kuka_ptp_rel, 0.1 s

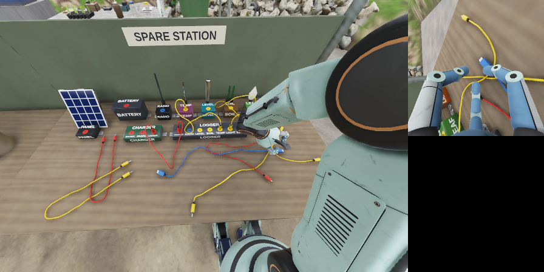R joints -6 12 126 -65 55 -37, 372 -141 62, 7 -72 -69, -5 69 -72, 32, tips 0 -24 147, 21 12 146, -21 12 146. Torso joints 141. Base. Head -3 54. Camera 57 206 581, 58 -3 -81, -5 -100 0

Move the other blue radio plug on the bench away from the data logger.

PTP_REL {A1 0.11, A2 0.42, A3 -0.17, A4 0.20, A5 -0.05, A6 0.11}
GRIP(32.2)
